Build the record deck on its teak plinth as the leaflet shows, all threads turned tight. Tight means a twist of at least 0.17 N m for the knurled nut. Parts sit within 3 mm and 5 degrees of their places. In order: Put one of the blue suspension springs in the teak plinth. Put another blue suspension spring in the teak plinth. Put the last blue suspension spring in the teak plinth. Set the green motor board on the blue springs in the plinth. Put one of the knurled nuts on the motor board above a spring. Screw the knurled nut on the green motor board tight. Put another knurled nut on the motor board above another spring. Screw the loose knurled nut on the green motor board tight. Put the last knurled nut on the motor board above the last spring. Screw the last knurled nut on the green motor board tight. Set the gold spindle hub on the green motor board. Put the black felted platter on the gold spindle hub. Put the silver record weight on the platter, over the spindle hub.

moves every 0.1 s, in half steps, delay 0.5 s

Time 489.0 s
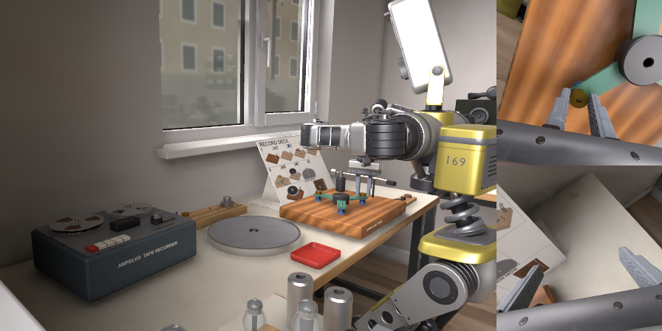C511 R627559670476583550590500543110e702532611 L611594585500600500412500547032e555533541

L500500500500384500500e499512498
L500500500500384500500
L502502499500384500500
L500500500500384500500
L500500500500386500500
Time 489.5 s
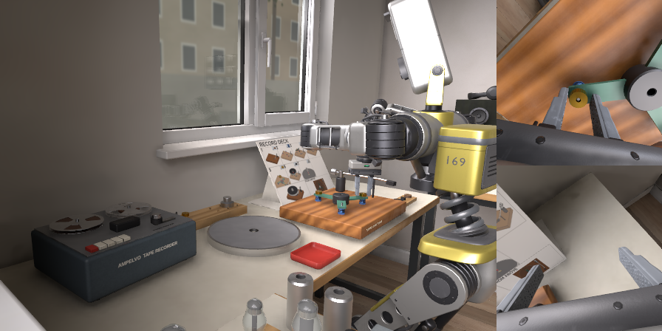C511 R627559670476583550590500543110e702532611 L611594585500600500401500484032e555534541

L500500500500386500500
L500500500500384500500
L500500500500384500500
L500500500500384500500e502514499
L500500500500384500500
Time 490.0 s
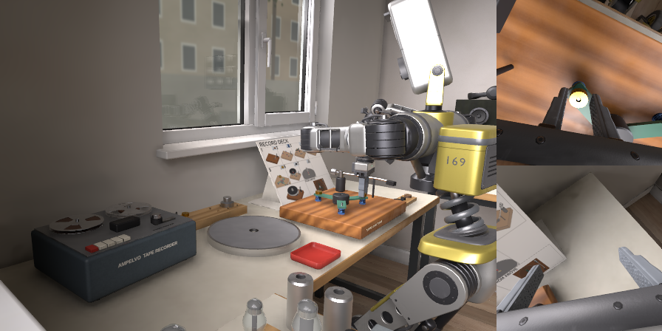C511 R627559670476583550590500543110e702532611 L611594585500600500466500406032e555536540

L500500500500384500500
L500500500501386502500
L500500500501386502500
L502500499500384500500
L502500499500384500500
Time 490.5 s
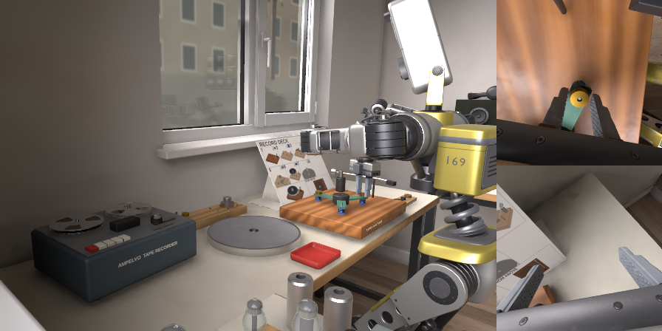C511 R627559670476583550590500543110e702533611 L611594585500600500565500424032e555539540

L500500500500384500500e503520496
L500500500500386500500
L499500498500386500500
L500500500500384500500
L500500500500384500500
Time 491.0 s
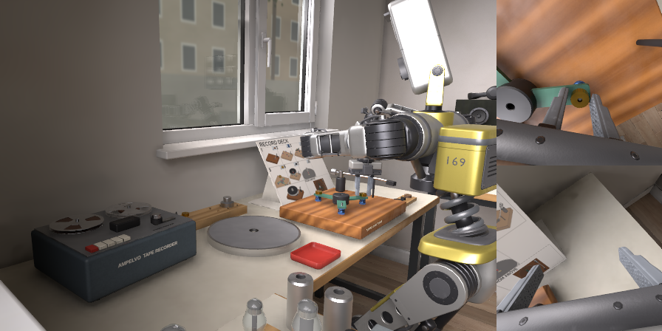C511 R627559670476583550590500543110e702532611 L611594585500600500598500519032e555541540

L498500501500384500500
L500500500500392500482
L500500500500432500500
L500500500500474500500
hold
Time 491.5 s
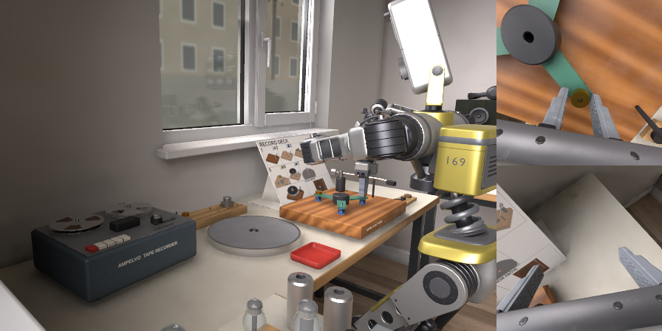C511 R627559670476583550590500543110e702532611 L611594585500600500532500595032e556546539

L500500500500508500500
L500500500500548500500
L500500500500590500500
L502500499500612500500
L501500497500616500500
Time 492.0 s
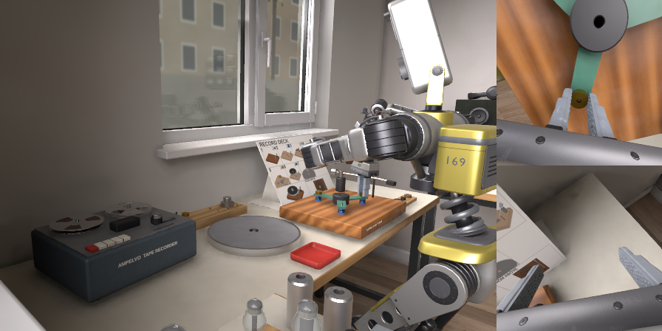C511 R627559670476583550590500543110e702532611 L611594585500600500470500595023e557548539

L501500497500616500500
L501500497500616500500
L501500497500616500500
L501502497500616500500e498494501
L500502496500616500500
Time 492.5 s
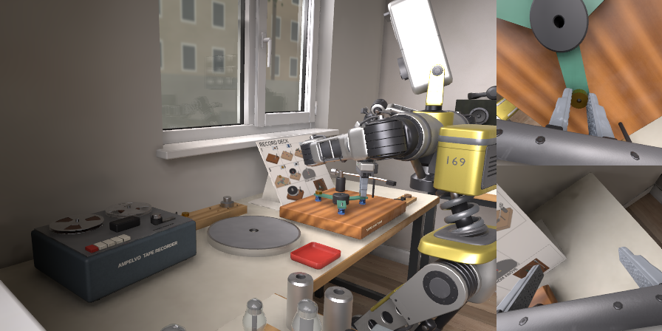C511 R627559670476583550590500543110e702532611 L611594586500600500544500590022e556544539

L498502496498616501500
L498502496498616501500
L498502496499614503500
L498502496501614502500
L498502496500616500500
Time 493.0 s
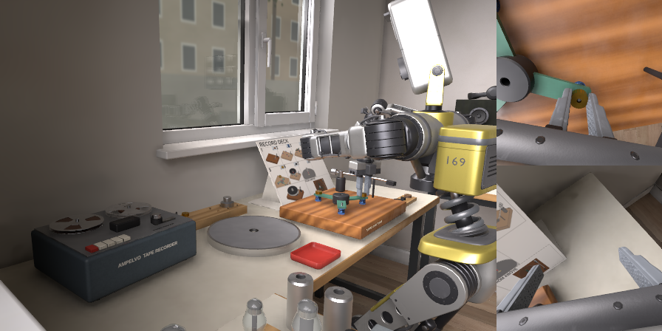C511 R627559670476583550590500543110e702533611 L611594586500600500599500517022e555541540

L496502497498616501500
L496502497499616503500
L496502497499616503500
L496502497499616503500
L497502499501616502500
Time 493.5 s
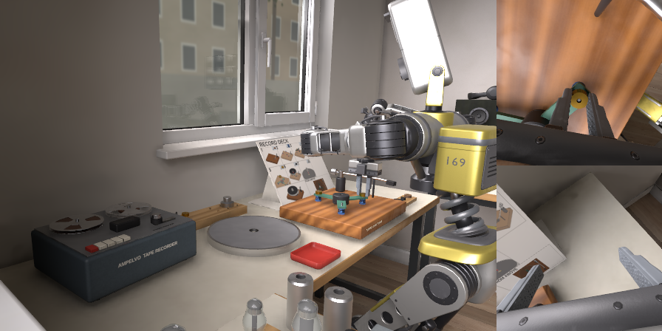C511 R627559670476583550590500543110e702533611 L612594586500600501563500423022e555538540

L497502499500614500500
L496502500498614501500
L496502500501616502500
L497502499501616502500
L498502501501616502500e500500500
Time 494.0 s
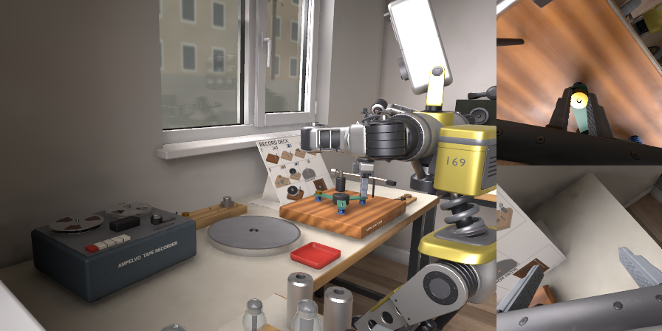C511 R627559670476583550590500543110e702533611 L612594585500600500463500407022e555535541

L498502501498616501500
L498502501498608501500
L498502501501568502500
hold
L500502500500504500500
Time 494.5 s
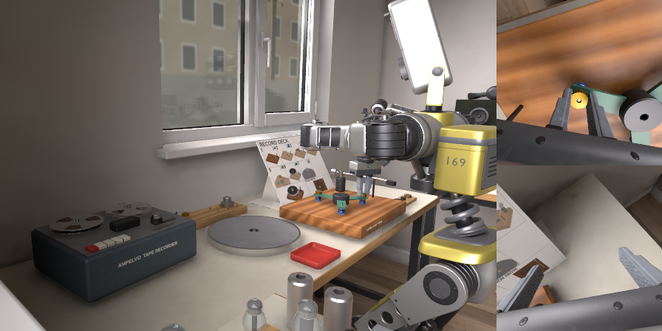C511 R627559670476583550590500543110e702533611 L612594585500600500401500486022e555534541

hold
hold
L500502500500500500510
hold
hold
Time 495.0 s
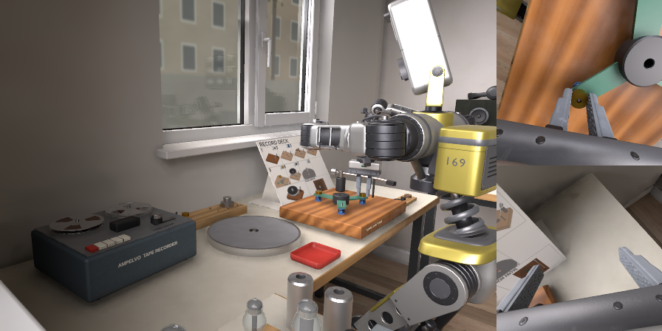C511 R627559670476583550590500543110e702533611 L611594585500600500412500547022e555533541

hold
L500498500500492500500
L500498500500452500500
L500500500500410500500
L500500500500388500500
L500500500500384500500
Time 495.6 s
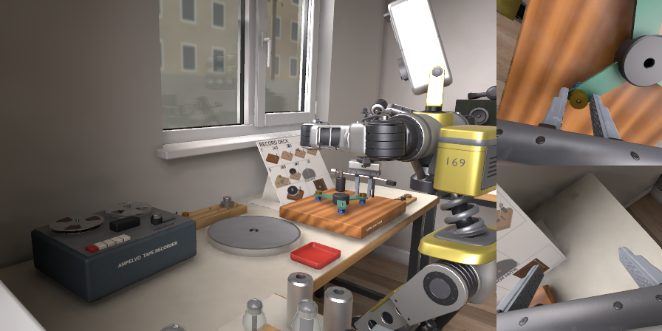C511 R627559670476583550590500543110e702533611 L611594585500600500412500547032e555534541

L500500500500384500500
L500500500500386500500e499510498
L500500500500386500500
L500502500500384500500
L500500500500384500500
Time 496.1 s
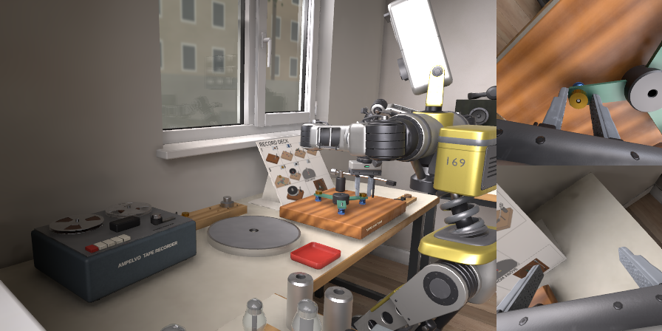C511 R627559670476583550590500543110e702533611 L611594585500600500401500484032e555534541

L500500500500384500500
L500500500500384500500e502514499
L500500500500386500500
L500500500500386500500
L500500500501384502500
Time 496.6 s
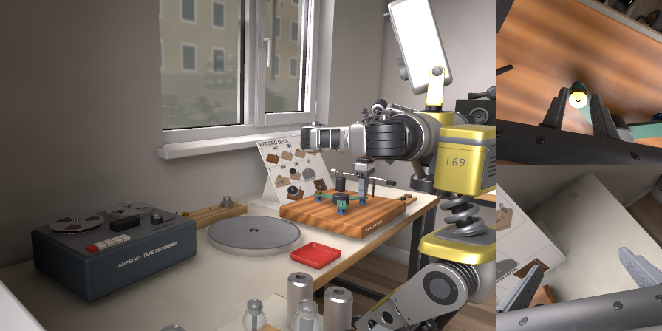C511 R627559670476583550590500543110e702533611 L611594585500600500466500406032e555536540

L500500500500384500500
L500500500500384500500
L500500500500384500500
L500500500500386500500
L500500500500386500500e504518498
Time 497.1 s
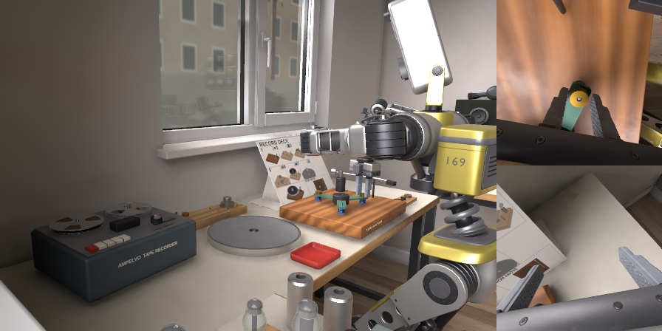C511 R627559670476583550590500543110e702532611 L611594585500600500565500424032e555539540

L500500500500384500500
L500500500500384500500
L500500500500384500500
L500502500500384500500
L502500499500386500500
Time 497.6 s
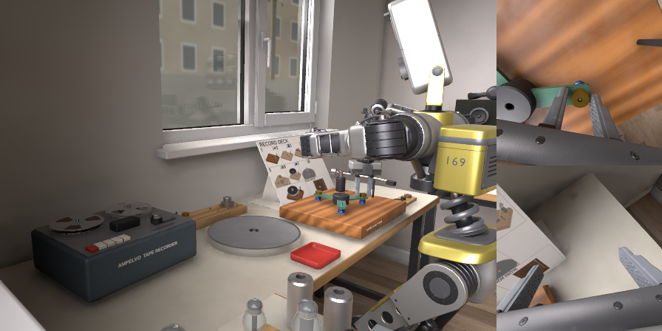C511 R627559670476583550590500543110e702532611 L611594585500600500598500519032e555542540

L500500500500386500500
L500500500500392500482
L500500500500432500500
L499500498498474501500
hold
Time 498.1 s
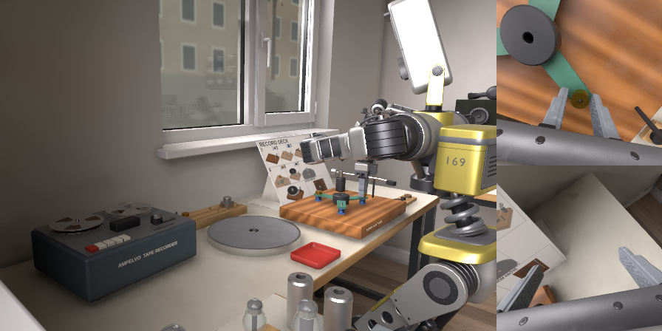C511 R627559670476583550590500543110e702532611 L611594585500600500531500595032e556546539

L499500498500508500500
L499500498500548500500
L499500498498590501490
L499500498498612501500e499488503
L501500497500618500500
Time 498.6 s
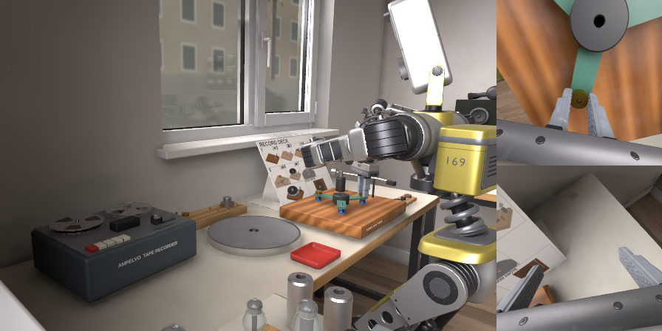C511 R627559670476583550590500543110e702532611 L611594585500600500470500595022e557548539

L501500497500618500500
L501500497500618500500
L501500497500618500500
L498500496500618500500
L498500496500618500500
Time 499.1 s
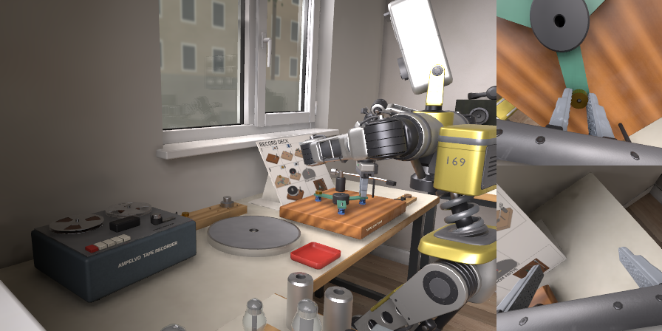C511 R627559670476583550590500543110e702532611 L611594585500600500533500594022e556545539

L498500496501618502500
L498500496499618503500
L498500496498616501500
L498500496498616501500
L498500496499618503500
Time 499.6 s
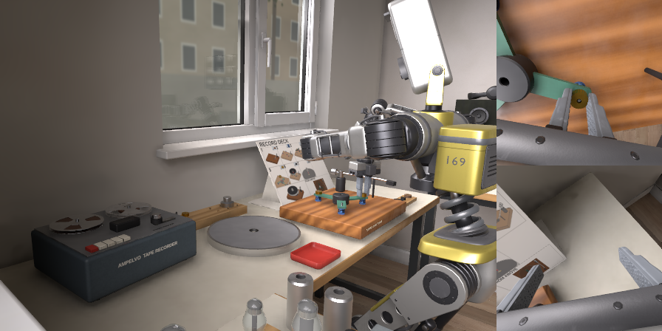C511 R627559670476583550590500543110e702532611 L611594586500600500598500517022e555541540

L496500497499618503500e497494499
L496500497498618501500
L496500497500618500500
L496500497500618500500
L496500497501616502500
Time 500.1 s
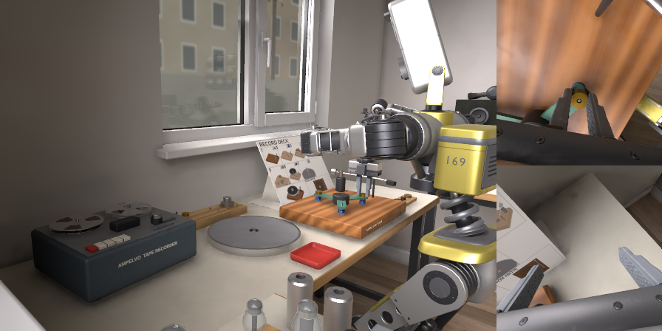C511 R627559670476583550590500543110e702532611 L612594586500600500564500423022e555537540

L496500497501616502500
L497500499501618502500
L497500499499618503500
L497500499499618503500
L497500499500616500500
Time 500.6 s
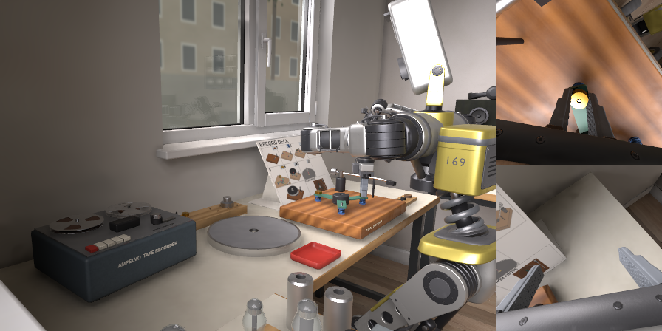C511 R627559670476583550590500543110e702532611 L612594585501600500464500407022e555536540

L497500499500616500500
L497500499500608500500
L498500501500568500500
L500500500501526502500
hold
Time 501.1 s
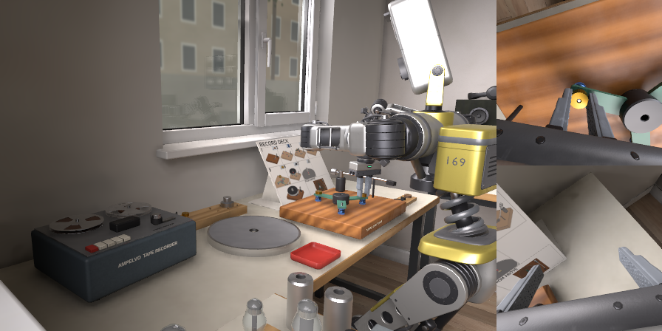C511 R627559670476583550590500543110e702532611 L612595585500600500401500486022e555534541

hold
L499500498500500500510
hold
L500500500
hold
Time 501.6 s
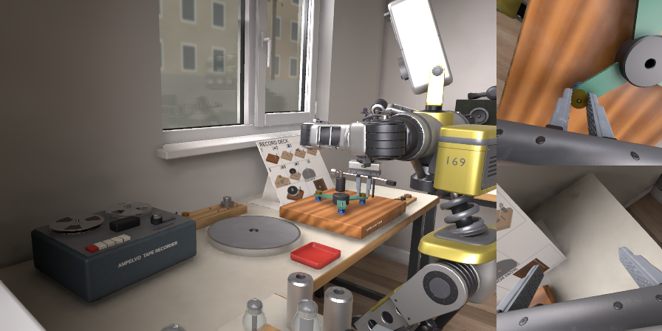C511 R627559670476583550590500543110e702532611 L611595585500600500412500547022e555533541

L501500502500474500500
L500500500500428500500e503512501
L500500500500396500500
L500500500500384500500
L500500500500382500500
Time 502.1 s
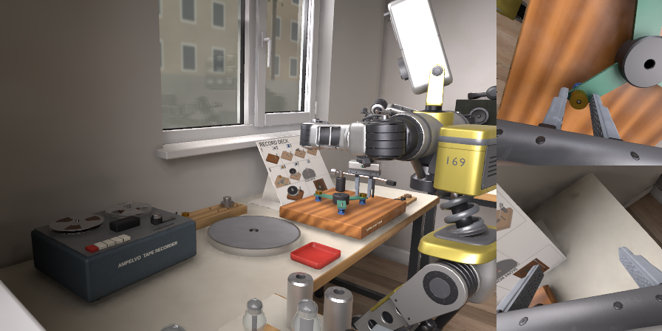C511 R627559670476583550590500543110e702532611 L611595585500600500412500547032e555533541

L500500500500384500500
L500500500500384500500
L500500500500382500500
L500500500500382500500
L500500500500384500500
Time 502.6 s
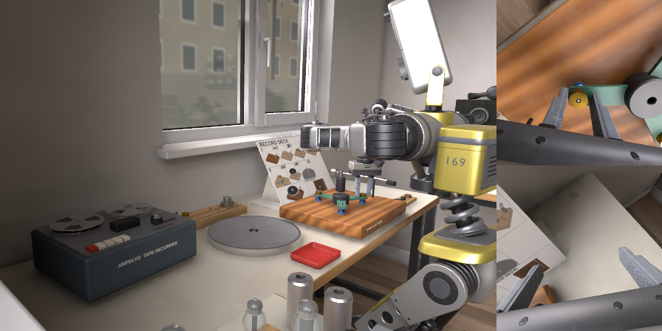C511 R627559670476583550590500543110e702533611 L611595585500600500407500462032e555535540

L500500500500384500500
L500500500500384500500
L500500500500382500500
L500500500500382500500e501518497
L500500500500384500500
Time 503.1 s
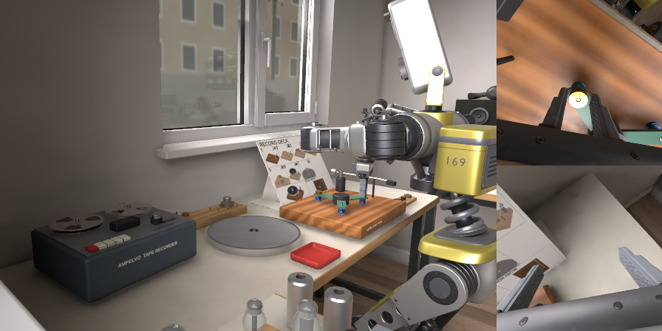C511 R627559670476583550590500543110e702532611 L611595585500600500478500402032e555536540

L500502500500384500500
L500500500501382502500
L500500500500382500500
L500500500500384500500
L500500500500384500500
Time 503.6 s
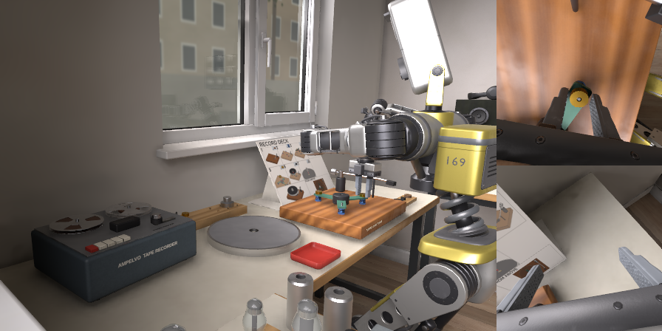C511 R627559670476583550590500543110e702532611 L611595585500600500575500434032e555540540

L500500500500384500500
L500500500500384500500
L500500500500408500482
L500500500500454500500
L500500500500488500500
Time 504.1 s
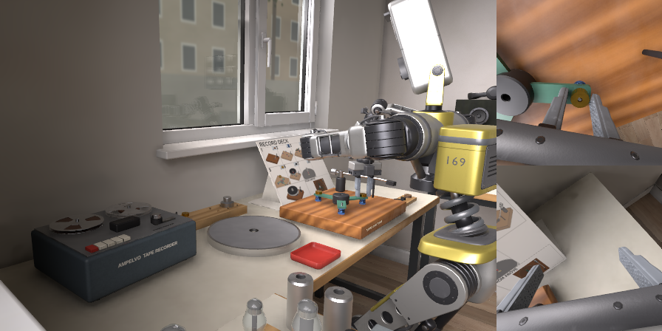C511 R627559670476583550590500543110e702532611 L611595585500600500594500534032e555542540

hold
L499500498498526501500
L499500498498572501500
L499500498501606502500
L499500498501618502500
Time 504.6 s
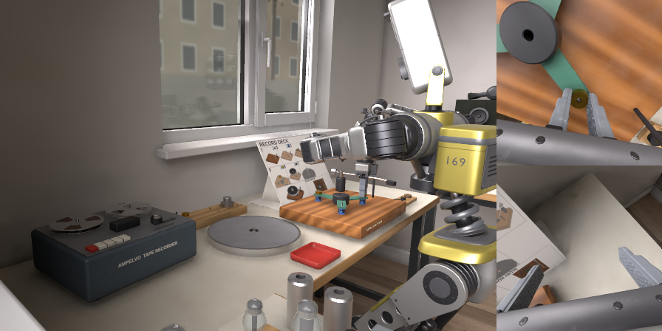C511 R627559670476583550590500543110e702532611 L611595585500600500547499588023e556544539

L498500496498618501500
L498500496498618501500e498492501
L498500496498620501500
L498500496498620501500
L498500496499620503500
